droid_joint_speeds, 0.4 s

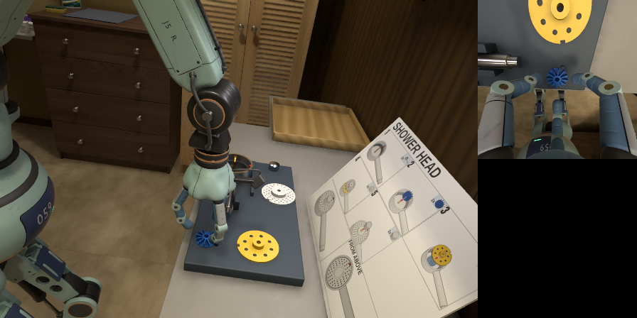R joints 14 27 116 4 30 110, 416 -104 67, 1 0 -100, -60 -80 -1, 53, tips 0 -35 147, 30 17 146, -30 17 146. Torso joints 281. Base. Camera 379 -595 521, 14 84 -52, 99 -10 12

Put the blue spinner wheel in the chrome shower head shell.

[0.00, 0.14, 0.01, 0.02, -0.15, -0.02, 0.63, 0.000, 0.000, 0.000, 0.000, 0.000, 0.000, 0.000, 0.000, 0.000, 0.000, 0.000, 0.000, 0.000]
